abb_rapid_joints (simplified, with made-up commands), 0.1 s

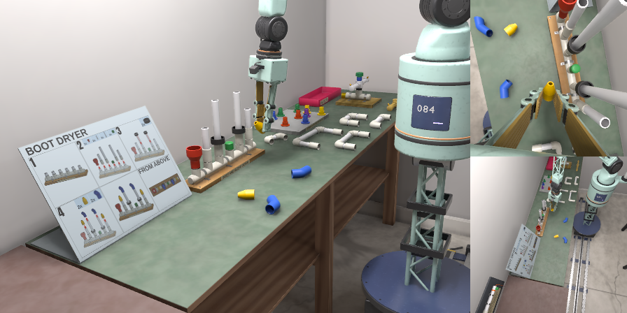R joints 58 46 129 -30 -2 -8, 371 -526 165, 8 -9 -99, -34 -94 6, 29. Torso joints 345. Base. Camera 1804 311 650, -78 -53 -34, -54 84 -6
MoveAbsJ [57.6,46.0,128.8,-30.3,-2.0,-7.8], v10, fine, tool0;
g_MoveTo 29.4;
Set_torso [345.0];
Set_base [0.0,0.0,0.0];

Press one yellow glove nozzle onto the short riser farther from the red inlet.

MoveAbsJ [64.4,43.8,132.9,-33.5,-12.6,-9.1], v300, fine, tool0;
g_MoveTo 0.0;
Set_base [0.1,0.0,0.0];
